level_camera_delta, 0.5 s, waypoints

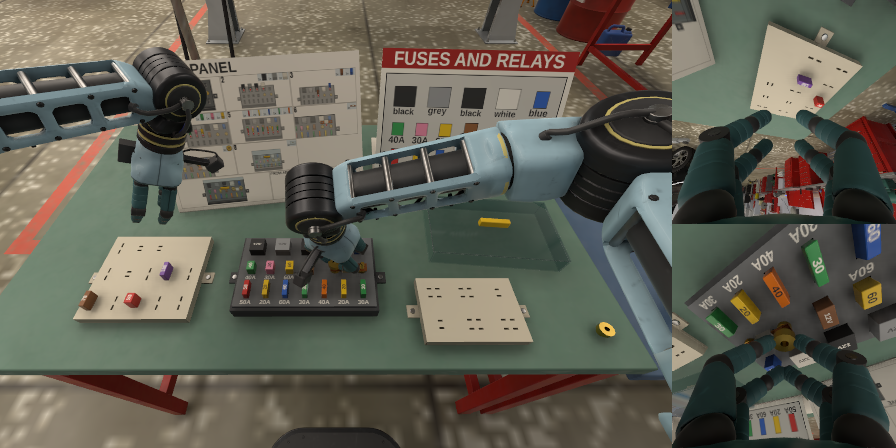R 7 473 304, 15 95 27, -87 0 50, 16, tips 18 -15 129, 19 17 130, -19 5 126, -19 -5 126. L -313 384 338, -47 87 -17, 35 0 -94, 25, tips 19 20 131, 19 -21 131, -19 -21 131, -19 20 131. Base. Head 0 52. Camera 544, 0 78 62, 100 0 0

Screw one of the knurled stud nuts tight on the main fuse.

R508500484500641501486t500525487i500460474m500474482r500526481 L500500500500500500499t500500499i500501500m500500500r500500500 B500500500
